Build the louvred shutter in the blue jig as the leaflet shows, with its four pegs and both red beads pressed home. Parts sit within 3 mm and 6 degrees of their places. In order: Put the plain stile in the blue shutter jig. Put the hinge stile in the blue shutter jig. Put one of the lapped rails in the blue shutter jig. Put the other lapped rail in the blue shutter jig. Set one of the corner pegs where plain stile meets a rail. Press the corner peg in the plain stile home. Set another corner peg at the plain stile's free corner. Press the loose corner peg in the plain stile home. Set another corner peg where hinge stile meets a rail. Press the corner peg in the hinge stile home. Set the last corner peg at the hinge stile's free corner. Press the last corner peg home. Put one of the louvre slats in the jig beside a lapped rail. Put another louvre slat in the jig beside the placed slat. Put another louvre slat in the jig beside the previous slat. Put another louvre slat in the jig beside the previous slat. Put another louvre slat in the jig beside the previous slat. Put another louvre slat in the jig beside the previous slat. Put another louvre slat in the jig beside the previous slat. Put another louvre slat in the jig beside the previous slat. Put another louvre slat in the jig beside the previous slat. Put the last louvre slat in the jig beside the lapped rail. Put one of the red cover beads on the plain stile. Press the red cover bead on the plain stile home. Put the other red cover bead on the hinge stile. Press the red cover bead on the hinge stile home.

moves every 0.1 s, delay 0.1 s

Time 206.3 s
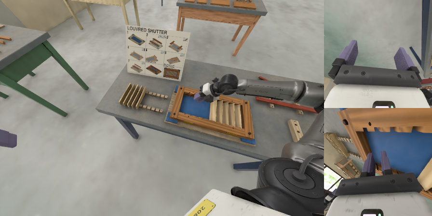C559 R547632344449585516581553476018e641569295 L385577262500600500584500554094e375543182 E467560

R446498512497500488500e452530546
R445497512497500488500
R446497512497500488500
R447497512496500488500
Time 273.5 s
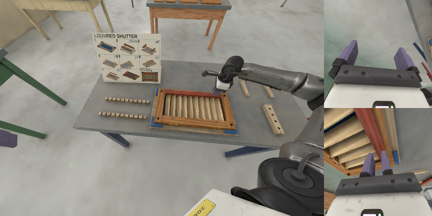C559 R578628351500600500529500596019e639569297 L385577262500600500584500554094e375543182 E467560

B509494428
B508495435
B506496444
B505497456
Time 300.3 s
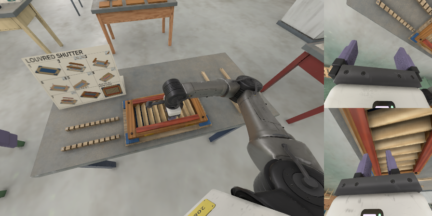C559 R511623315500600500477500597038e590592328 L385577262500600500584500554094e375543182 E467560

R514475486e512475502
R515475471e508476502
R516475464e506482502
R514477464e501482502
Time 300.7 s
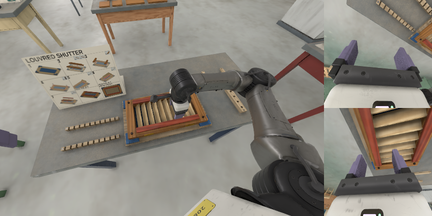C559 R516612311499600500477500597070e595583328 L385577262500600500584500554094e375543182 E467560

R511481473e502479502
R507486485e501482501
R504493494e501491500
Re500500500
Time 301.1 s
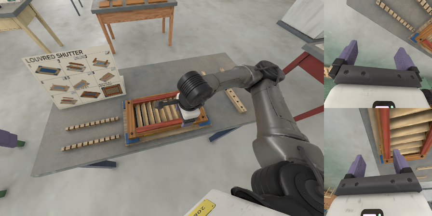C559 R521604300500600500477500597070e596576329 L385577262500600500584500554094e375543182 E467560

hold
hold
hold
hold
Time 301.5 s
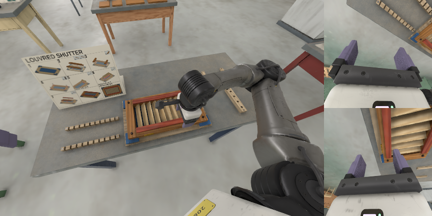C559 R522603299500600500477500597070e596576329 L385577262500600500584500554094e375543182 E467560

R500500500
hold
hold
hold
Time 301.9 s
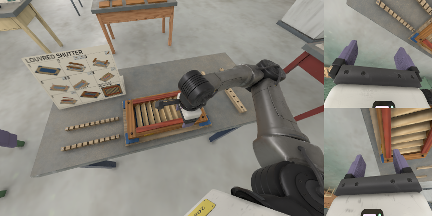C559 R522603299500600500477500597070e596576329 L385577262500600500584500554094e375543182 E467560

hold
hold
hold
hold
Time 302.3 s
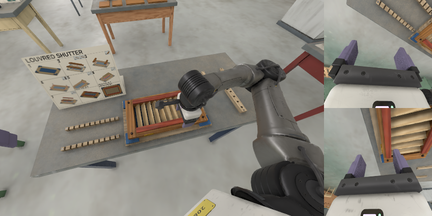C559 R522603299500600500477500597070e596576329 L385577262500600500584500554094e375543182 E467560

done
